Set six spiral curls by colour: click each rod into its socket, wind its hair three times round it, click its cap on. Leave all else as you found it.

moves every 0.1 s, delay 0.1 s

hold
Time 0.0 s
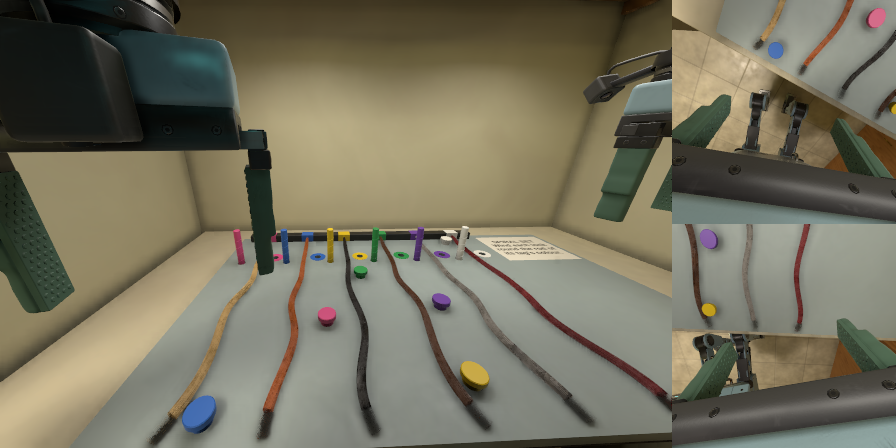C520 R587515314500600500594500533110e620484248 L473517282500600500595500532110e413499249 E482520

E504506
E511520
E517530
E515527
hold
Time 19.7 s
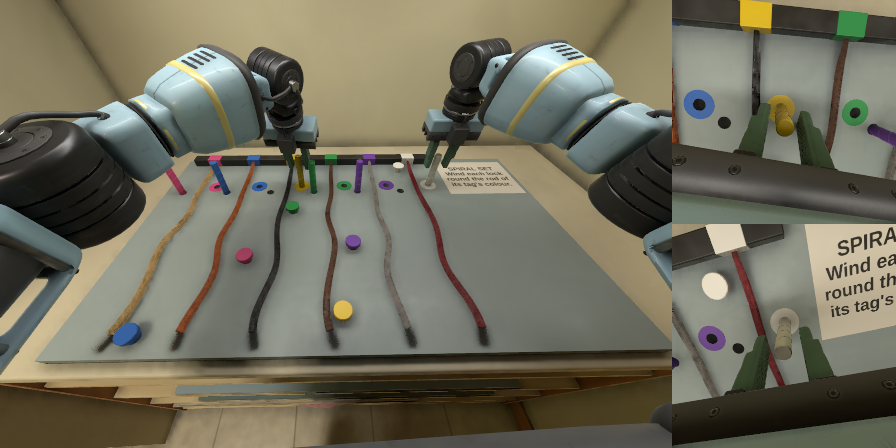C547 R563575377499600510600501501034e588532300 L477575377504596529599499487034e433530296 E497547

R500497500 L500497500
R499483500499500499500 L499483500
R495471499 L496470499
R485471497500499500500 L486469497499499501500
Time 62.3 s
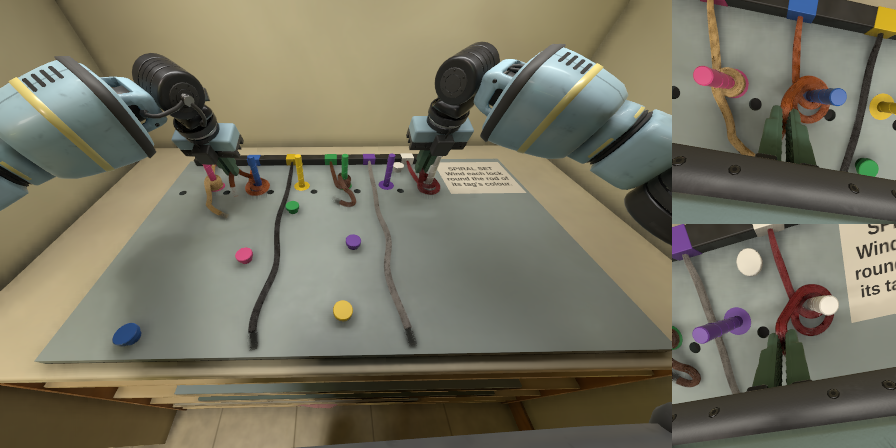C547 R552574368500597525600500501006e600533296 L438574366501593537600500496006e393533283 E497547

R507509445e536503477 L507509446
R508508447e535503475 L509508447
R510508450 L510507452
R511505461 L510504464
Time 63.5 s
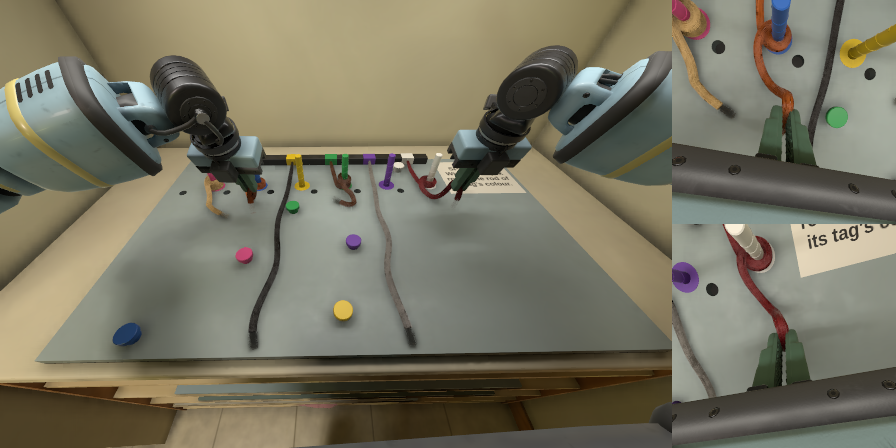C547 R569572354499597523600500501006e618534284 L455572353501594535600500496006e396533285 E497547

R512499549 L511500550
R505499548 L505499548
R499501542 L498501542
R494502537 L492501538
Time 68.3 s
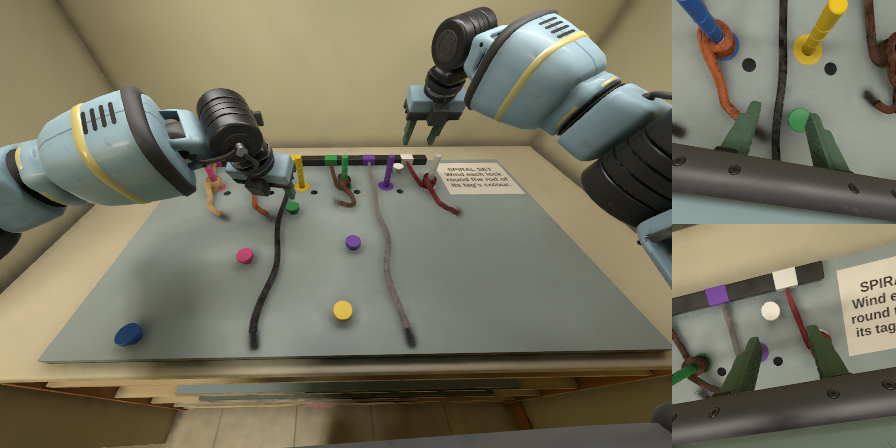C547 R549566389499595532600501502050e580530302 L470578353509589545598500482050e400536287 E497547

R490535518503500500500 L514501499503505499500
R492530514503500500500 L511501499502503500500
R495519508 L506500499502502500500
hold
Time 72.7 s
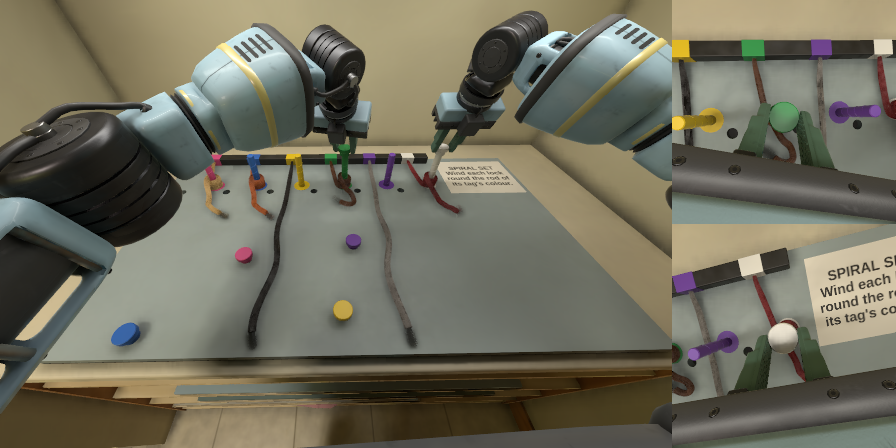C547 R563564377499593536600500503030e603529294 L506563376512587549597500476030e445528295 E497547

R500505500 L500506500
R500505500
L500501500
hold
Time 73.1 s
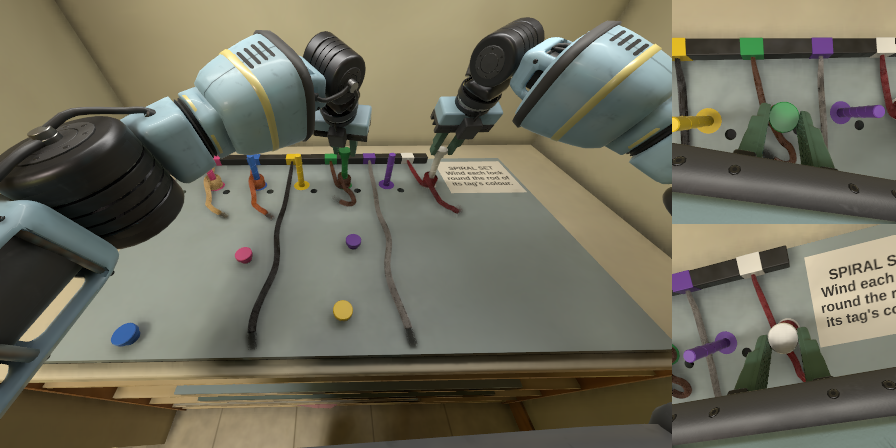C547 R563565377499593536600500503030e603530293 L506565376512587548597500476030e445529295 E497547

hold
R500506500 L500506500
R500512500 L500512500
R500514500 L500514500
R500518500 L499517500
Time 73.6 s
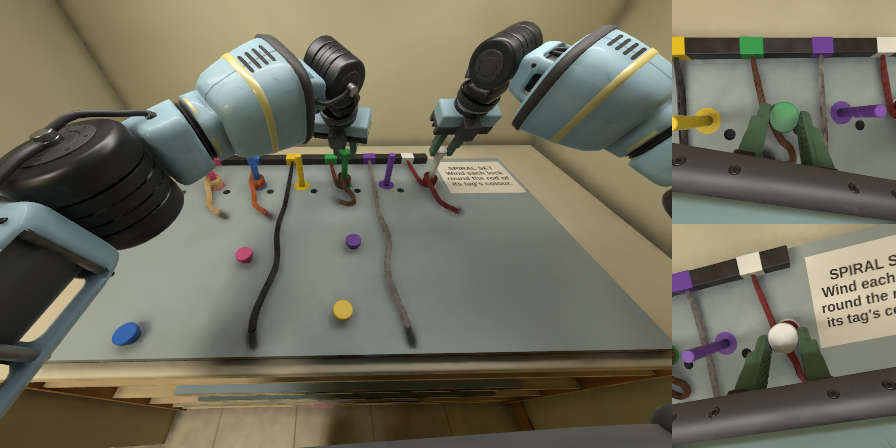C547 R563566377499593537600500503030e603531294 L506566377512586549597500477030e444530296 E497547

R501519501 L499518500
R501517501 L500517500
R501510501 L500510501
R501502501 L500503501
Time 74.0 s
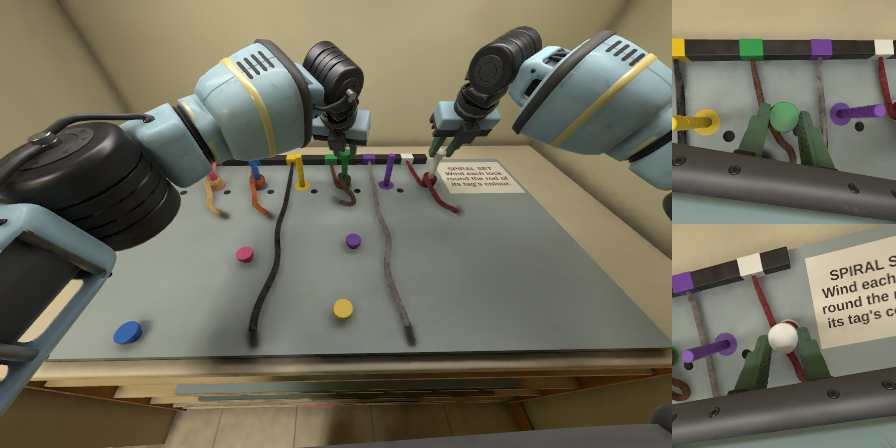C547 R563566378498592539600501503030e604532294 L506566377513585551597500477030e444530297 E497547

R500500501e496494502 L499500500
R500499500 L499499500
hold
hold
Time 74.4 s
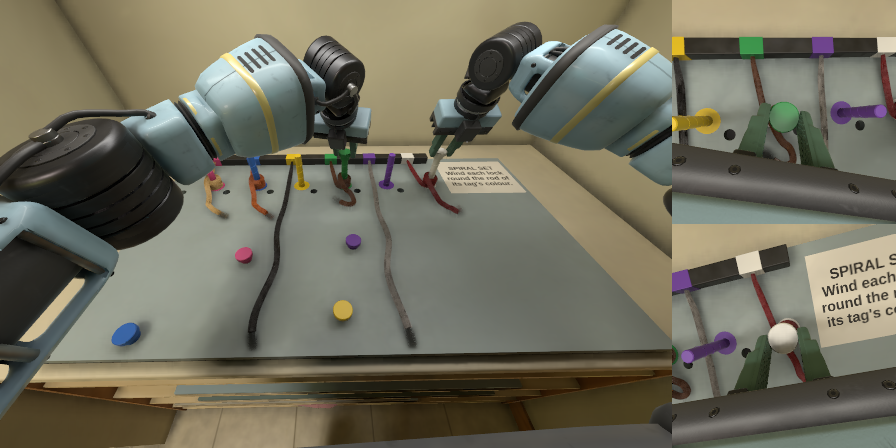C547 R563566377499593536600500503030e603530293 L506566376512586549597500476030e445530296 E497547

R500498500500500500514 L499499500500500500514
hold
R500499500
hold
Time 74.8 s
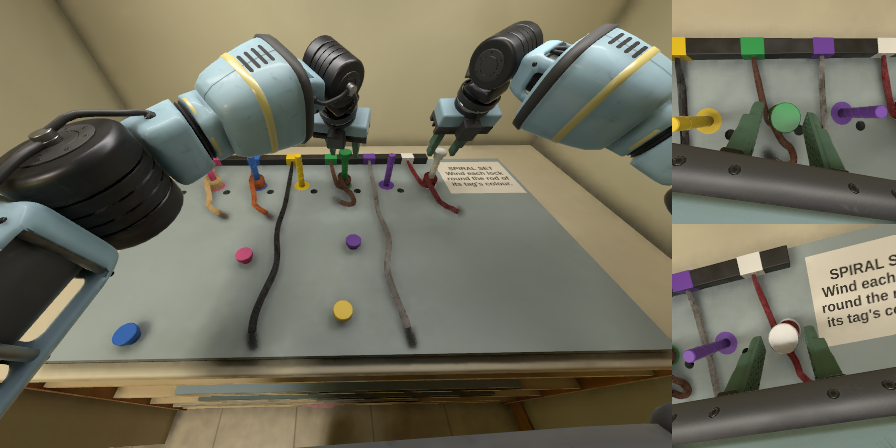C547 R563566377498593536600501503044e603530293 L506566377512586549597500477044e444530296 E497547

R500497499 L500496498
R499489497 L499488496
R494487487499500499500 L495486488498500500500
R488493473497499499500 L489494474496499501500
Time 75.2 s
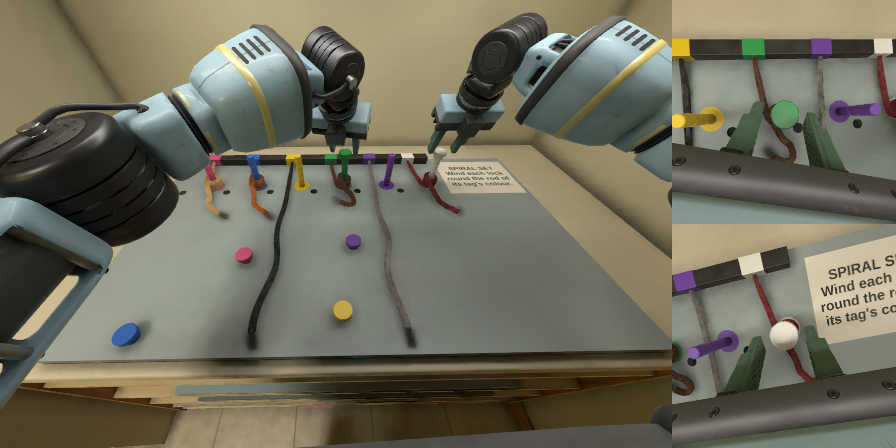C547 R562562375499593536600500503044e604529293 L505562374512587548597500476044e442527295 E497547

R484501462496497499496 L483503462494498501496
R481507456495496500500 L480508456492498501500
R480511453494496500496e513502492 L480510453491498502500
R480512453493496499500e509500494 L480511453491498502500
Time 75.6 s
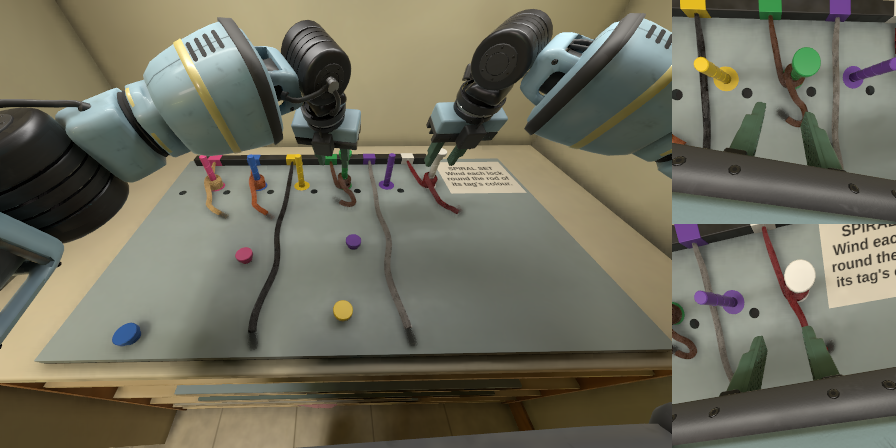C547 R554564357498596530600499508038e610530290 L497564356509591539598499479040e427528295 E497547

R480512453493496499500e506501496 L479512452491498501496
R479511453493497500500 L479512453491498501500
R479511453493497499496 L480512453491498502500
R479511453493496499500 L480511453491498502500
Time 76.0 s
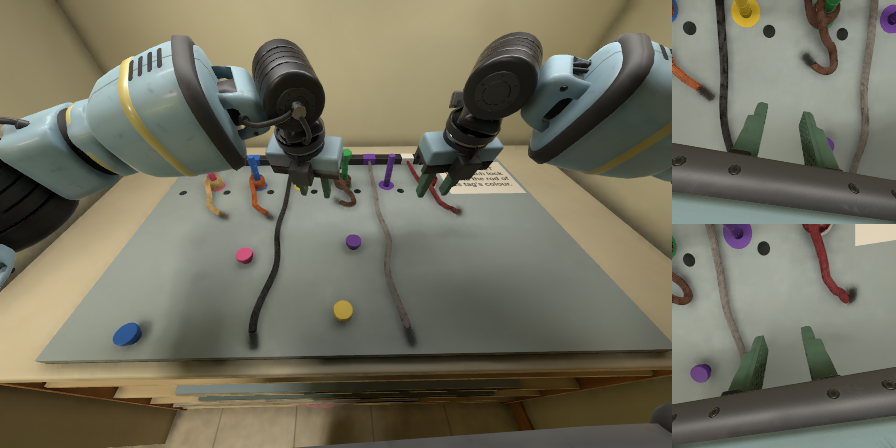C547 R547569340498598522599499512034e612531288 L489568339507595530598499482036e417529293 E497547

R480512453493496499500 L480512452490498502496
R480511453494496500500e497502502 L480512453490497501500
R479511452493496500500e496499503 L480511452491497501500
R479511453493496499500 L479511452491498502500
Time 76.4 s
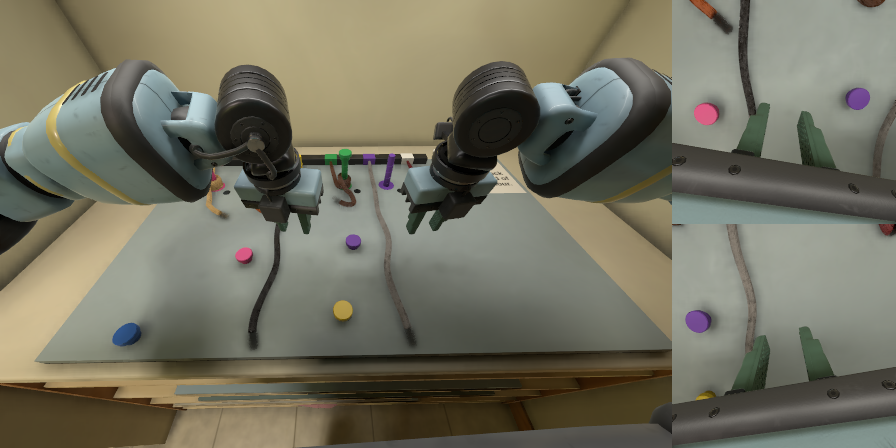C547 R538573319499599513598499518034e611532289 L481573319504598518599499485032e406532290 E497547

R480510454494496499497 L479511452490498502500
R480510454494496499500 L480511453490498501500e480504489
R482510457494497500500 L482510457492498501500
R485508464495497500500 L485509463493498502500
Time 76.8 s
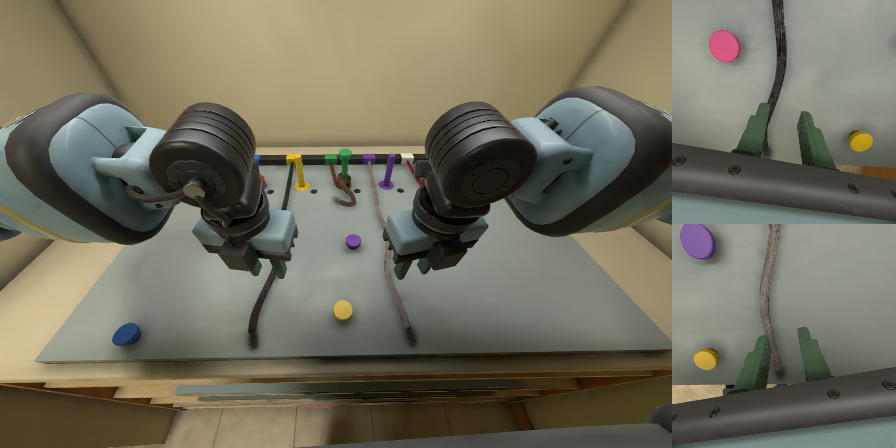C547 R529578297500600504597499524031e605533293 L471578297501600505599499489032e394535284 E497547

R490505476496498500500 L490506475494499501500
R495502490 L495503489
R499501498 L499501498
hold
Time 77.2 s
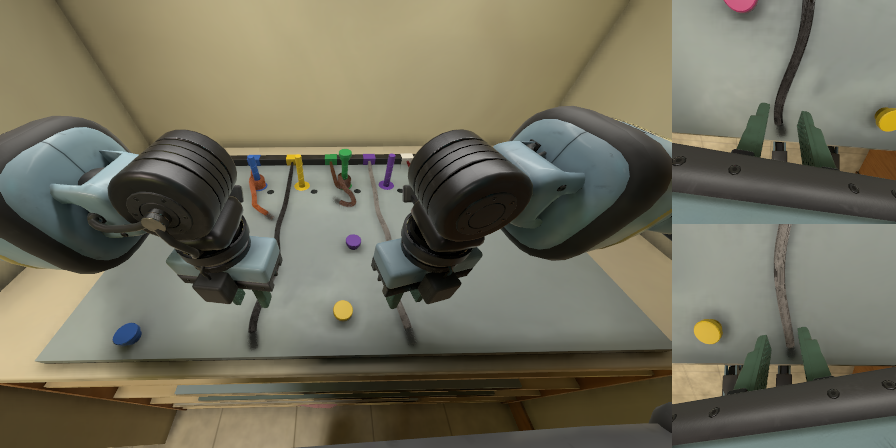C547 R526580291500600500597500526031e602534294 L468580290500600500599500490032e392536282 E497547

hold
hold
R500510500 L499508501500504500497
R501520500 L499517501500508500497
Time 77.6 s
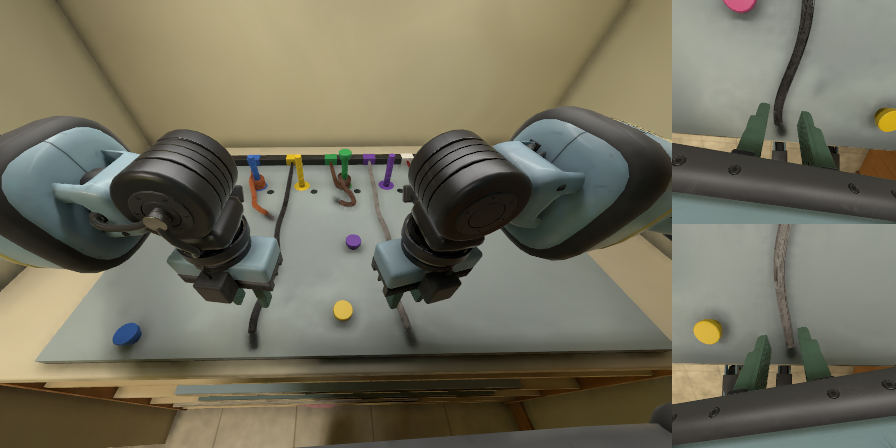C547 R526580291500600500597500526031e603534294 L468580291500600500599500489032e392536282 E497547

R501523500 L499521501500507500500
R501519500 L499520501500504500500
R500512500 L500514500
R500507500 L500509499
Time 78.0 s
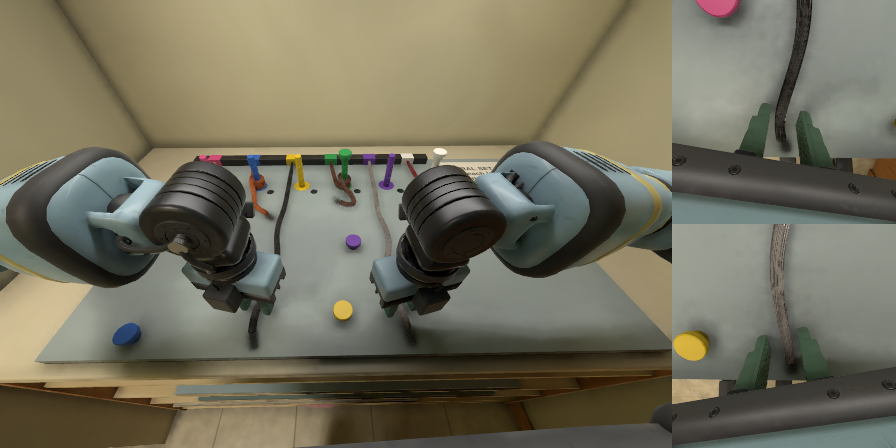C547 R527589291500600500597500526031e603540294 L468589291500600499598500480029e391542282 E497547

L500504500
hold
R500500500500499500469 L500500500500500500471
hold
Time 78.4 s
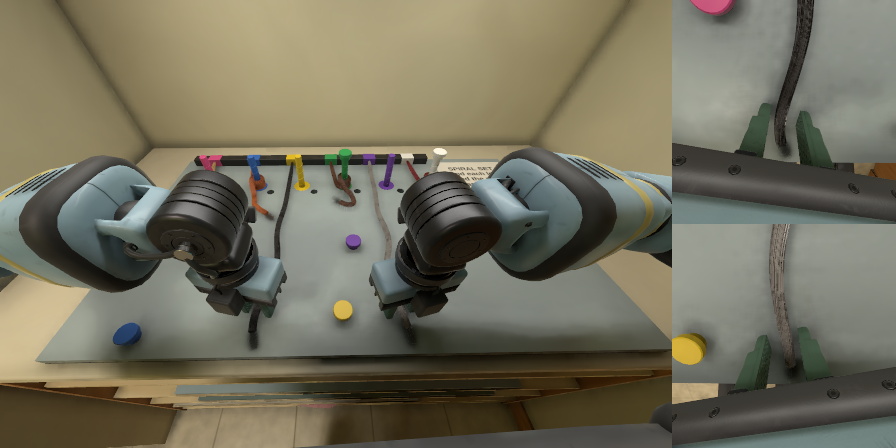C547 R527590291500600500597500526031e603540294 L468590291500600500598500481029e391542282 E497547

R500500500500500500500
hold
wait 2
R500499500 L500499500
R500492501 L500492502
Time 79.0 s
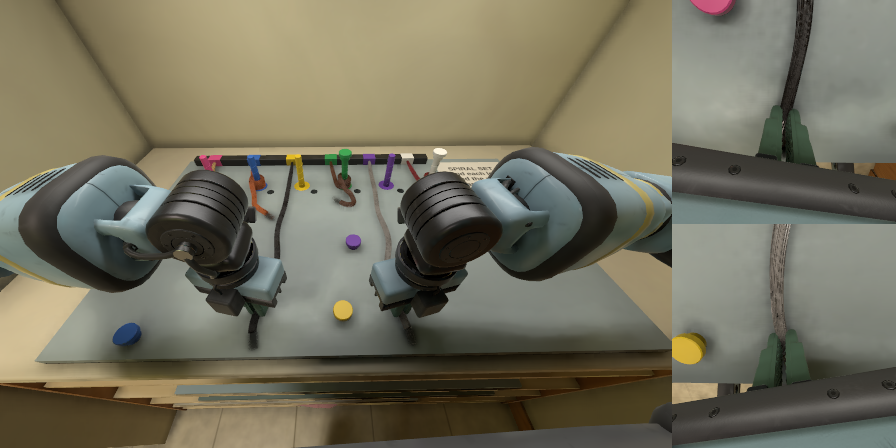C547 R527590291500600500596500526006e603540294 L468590291500600500598500480006e391542282 E497547

R500483504501500500500 L500483505502500500500
R499472513504501501500e499481500 L500471513506500499500
R499465522508503501500e500476499 L500465522510499498500e499477499
R500465533510503501500e502477498 L499467529513499498500
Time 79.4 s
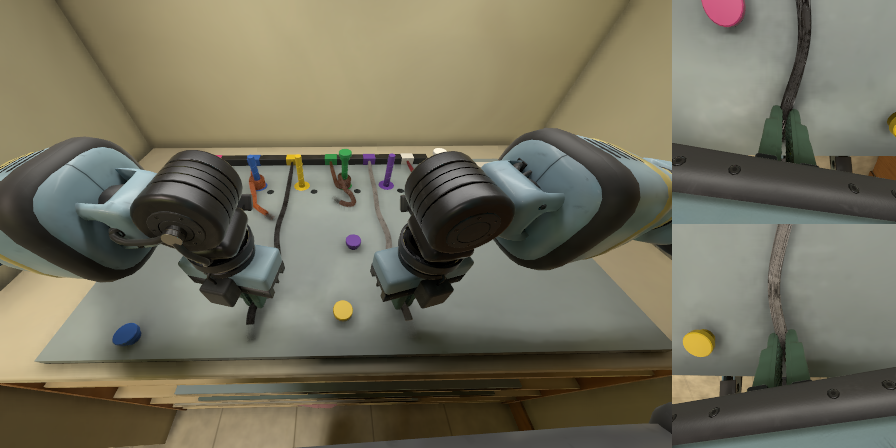C547 R526583294499600503597500526006e603536294 L468583293501600503598500480006e391538282 E497547

R500471541511503502500 L500474533516499498500
R500480547510504502500 L501483538517499497500
R501486551508504502500 L501486544516499497500
R503491552506503501500 L502489549512499498500
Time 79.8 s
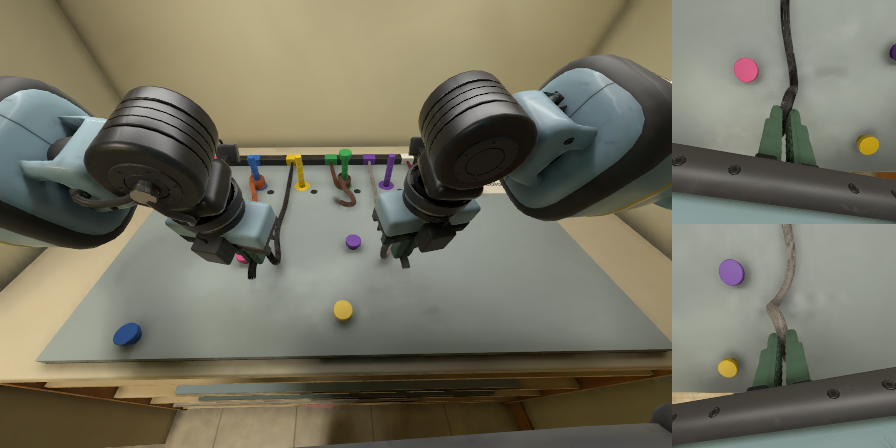C547 R526570310497598517598499521006e603529293 L468571308504597525598501482006e390532281 E497547

R505493552505503501500 L505491553510499498500
R510496550505503501500e500499500 L509495552508499498500
R516498548505503501500e504500498 L514497550507499499500
R522501545504502501500e506502497 L522500547505500499500
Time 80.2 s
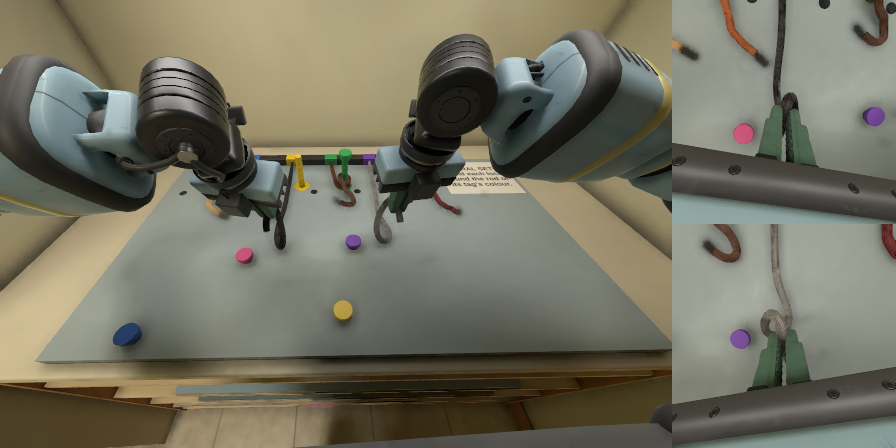C547 R530567335497597525599499515006e602529294 L471567332506591540599500484006e397532285 E497547

R526503544 L528502545503500499500
R526505545 L529504545
R524507546 L528506545501500500500
R519507547 L524507547
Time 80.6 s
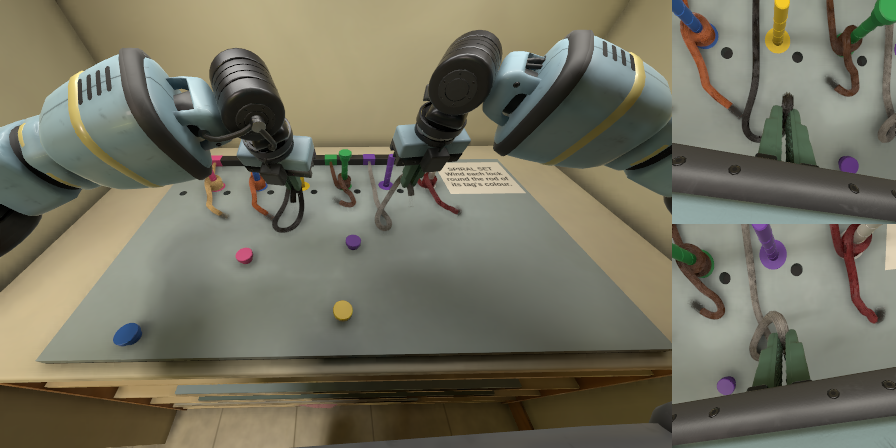C547 R540569354496596527599500514006e602531294 L482568351507590543599500484006e412533292 E497547

R516506548 L521508548
R510505547e474499511 L514507548
R503504545e467497512 L508505547
R495502539 L500503541
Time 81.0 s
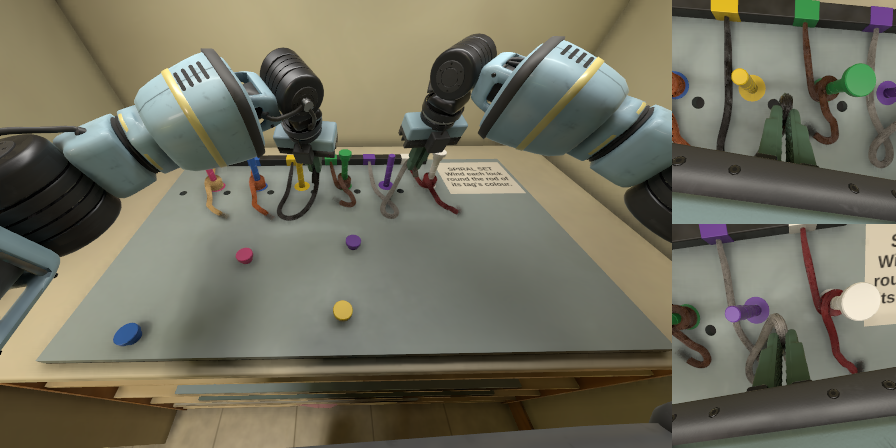C547 R546571374496596527599501514006e591532299 L489571372507590543599500484006e431533296 E497547

R489502532501500499500 L494503536
R483500527 L488501532
R471500520 L477501526
R461500513 L466501519
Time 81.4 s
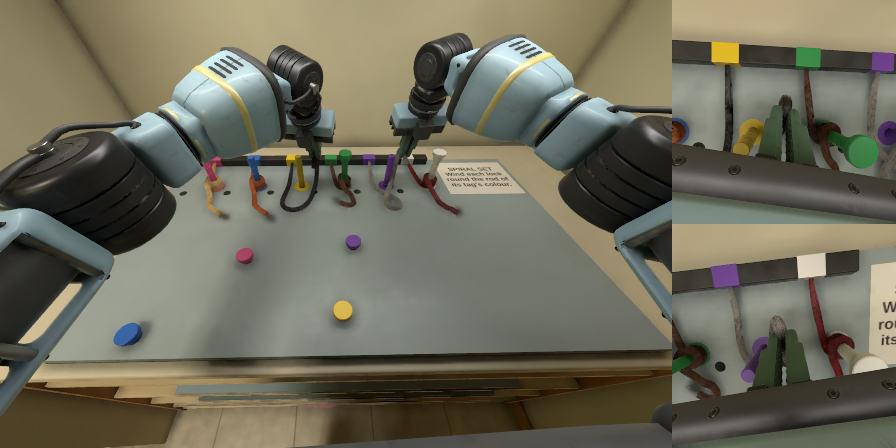C547 R541572387496596527599500514006e571531303 L485572387507590543599500484006e444532296 E497547

R460500500 L462501505
R465500489 L464501492
R475501480 L472502481
R484503472e530502498 L483503473
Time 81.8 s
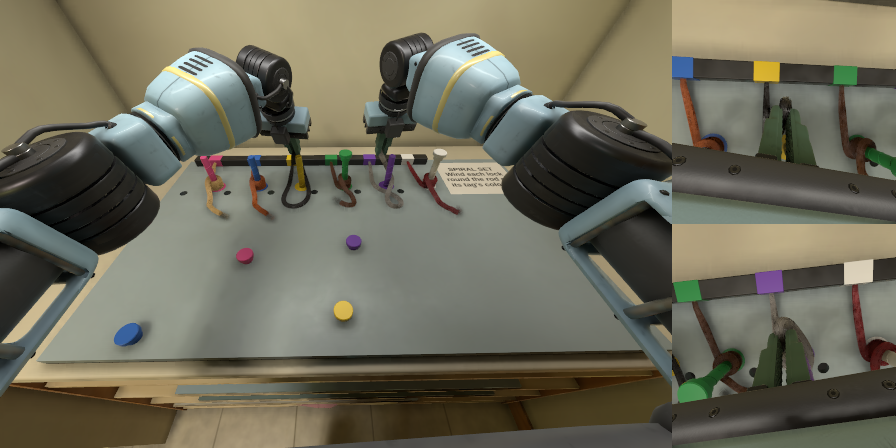C547 R526572386497596528599499514006e565531303 L470572388507589544599500484006e427534295 E497547

R492505466e538502497 L490504467
R498506459e542503494 L496505459
R501506453e541504493 L501506452
R503508449499500501500e540505491 L504508448
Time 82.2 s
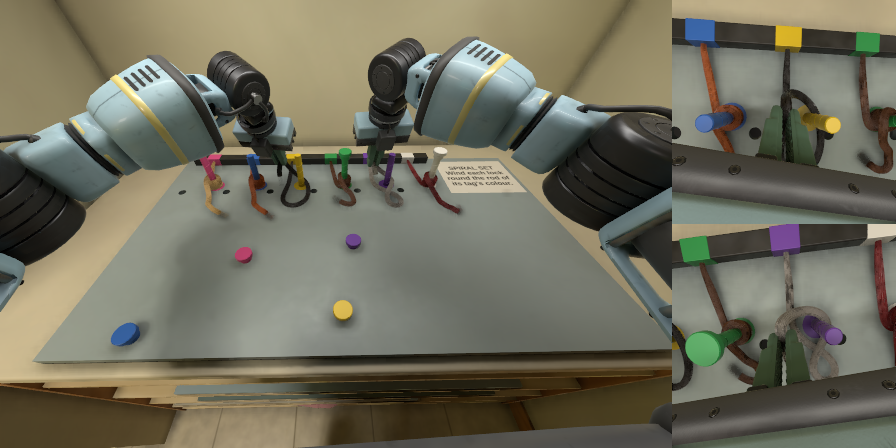C547 R523573371497596529599499514006e582531301 L466573372507589545599500484006e408536290 E497547

R504511448e536505490 L504511447
R504510449 L504510448
R503509448 L505509447
R501507448 L506508446
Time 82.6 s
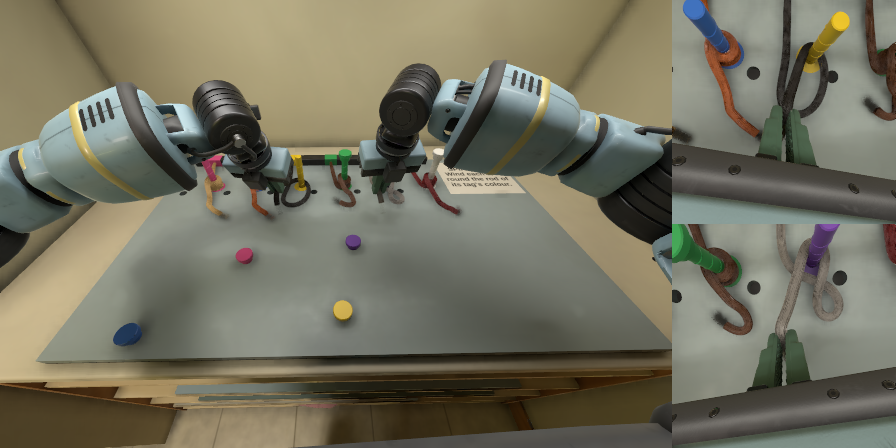C547 R524577352496596529599500514006e593534298 L467577353507589545599500484006e398538286 E497547

R500505447 L507506446
R499504448e513500494 L507505447
R499504448e510498495 L507504448
R499503454e506500497 L506503454
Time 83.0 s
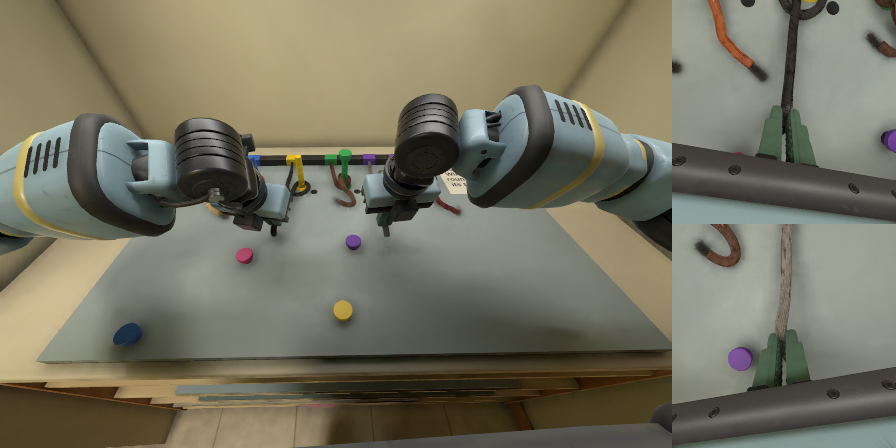C547 R524579330496596529599500514006e600535295 L470579330507589545599500484006e392539282 E497547

R500502464e504500498 L505502463e499497499
R500502479e502499499 L504502478
hold
hold
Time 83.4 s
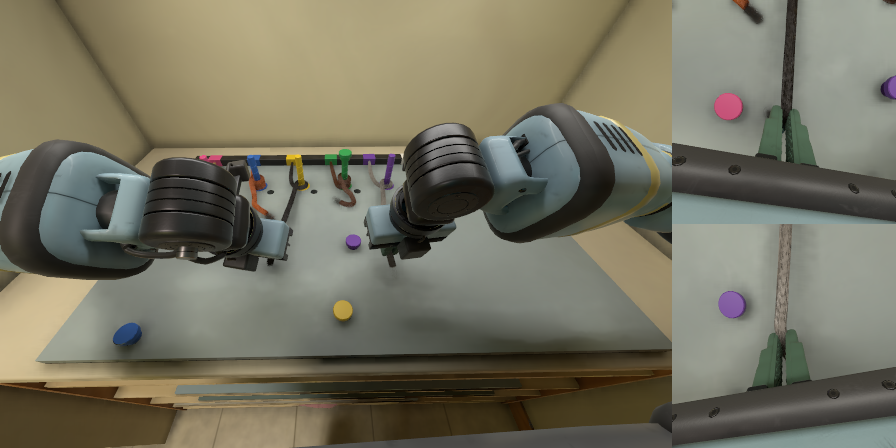C547 R524580315496596529599500514006e603535294 L471580314507589545599500484006e391539282 E497547

hold
hold
hold
hold
R506494514 L504493515
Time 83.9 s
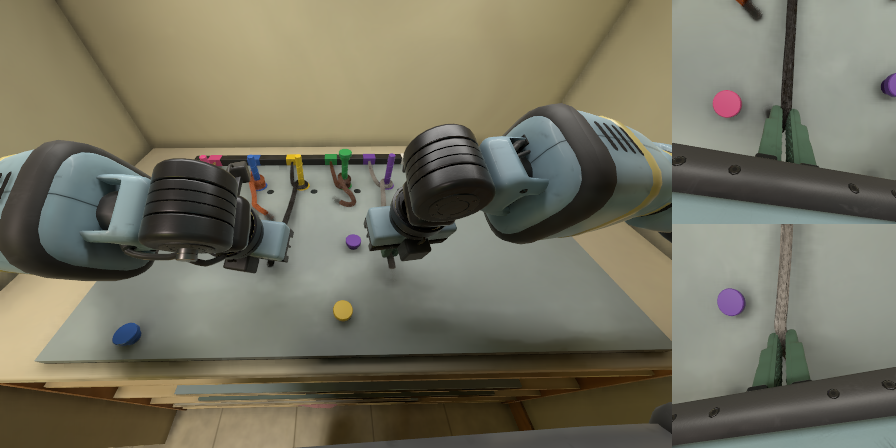C547 R524580314496596528599500514006e603534294 L472580314507589544599500484006e391539282 E497547

R513488529 L508487530
R519485539 L513484541
R522484544499500500500 L516484547
R525486546 L520487548
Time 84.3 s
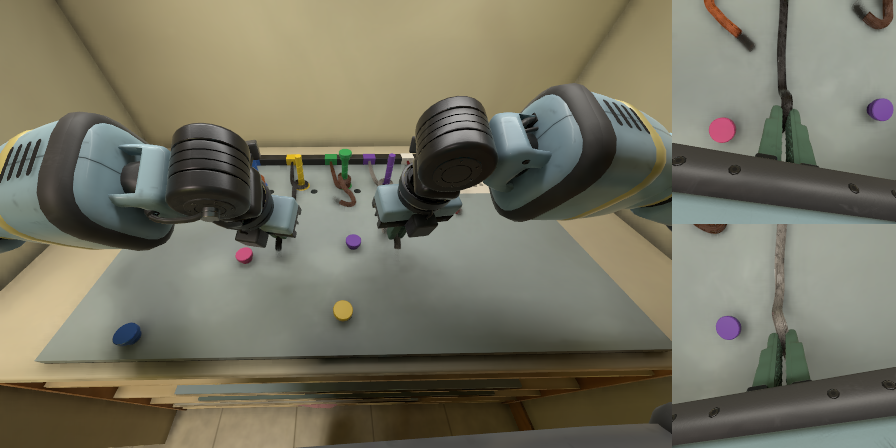C547 R529576324496596528599500514006e605533293 L475576325507590544599500484006e396537285 E497547

R527490546e506495496 L524491548
R527494548e501495499 L524493550
R524495549 L520494552
R517497550 L515497553
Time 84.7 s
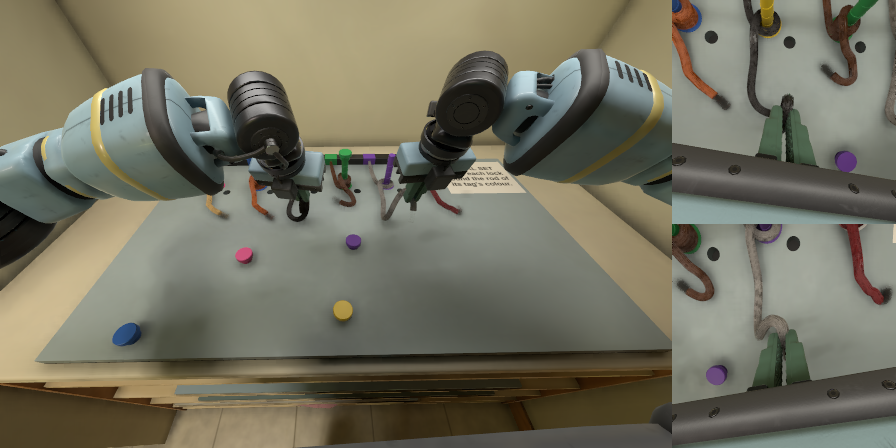C547 R541571347496596526599500514006e606532292 L485571348507590543599500484006e414534293 E497547

R511498552 L511498553
R507500551 L506499552
R503500549 L503500550
R499501544 L499501544
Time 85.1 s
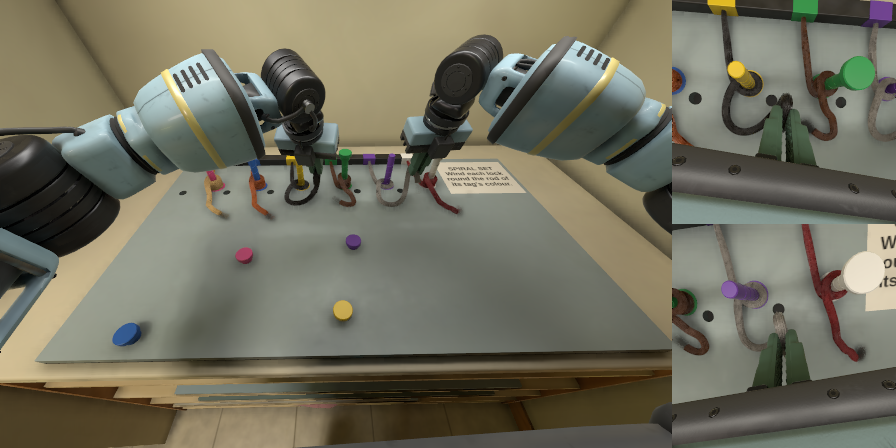C547 R546570366496596526599500514006e599532296 L489570368507590543599500484006e426533295 E497547

R495502538e462495512 L494501538
R491502534501501499500 L490501533
R481501527 L481502526
R472502521 L471502520
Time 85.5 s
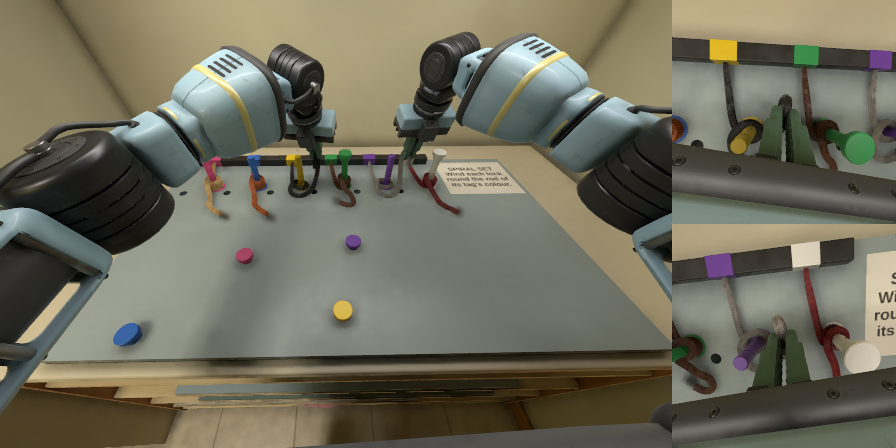C547 R544572385496596526599500514006e576531302 L486571386508590543599499484006e444532296 E497547

R466500513 L465501512
R464500501 L466500499
R464500491501500500500 L468501488
R473501482 L475502478
